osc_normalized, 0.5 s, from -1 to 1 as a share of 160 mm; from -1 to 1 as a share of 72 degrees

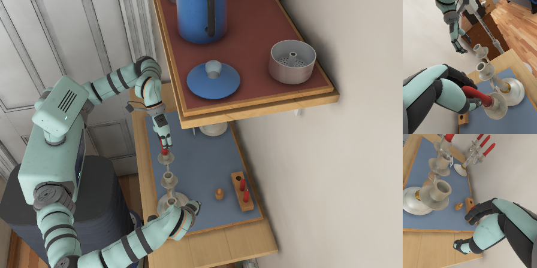R 533 -297 234, 0 0 -100, 49 87 0, 41, tips 13 12 104, 20 66 105, 6 66 105. L 451 -35 290, -2 -2 -100, -48 88 -1, 13, tips 13 -27 104, 20 -53 105, 5 -52 105. Base. Camera 566 -798 1273, 1 63 -78, 100 -5 -3

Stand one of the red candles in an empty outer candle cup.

[0.327, 0.344, -0.128, 0.001, -0.004, -0.234, 0.17, 0.002, 0.018, -0.003, 0.000, -0.018, -0.003, 0.000, -0.011, 0.003, -0.002, 0.001, -0.002, 0.001, 0.000, 0.014, 0.53, -0.004, 0.089, 0.023, 0.008, -0.058, 0.014, 0.000, -0.056, 0.015, 0.000, 0.000, 0.000]
